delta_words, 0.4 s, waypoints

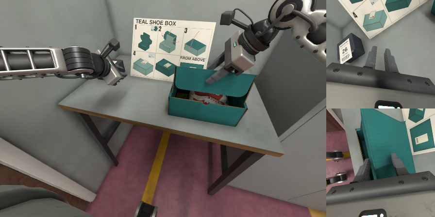R 159 212 375, -43 84 33, 25 -24 94, 52. L -172 265 481, 22 58 79, 56 58 -59, 20. Base. Head 17 45. Camera 1215, 0 71 71, 100 0 0

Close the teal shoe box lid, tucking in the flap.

R left 2 down 33 near 12 tipaway 12 tipright 3 close 1 L left 98 down 6 away 52 tipaway 4 cw 14 tipleft 22 open 10 B500500500
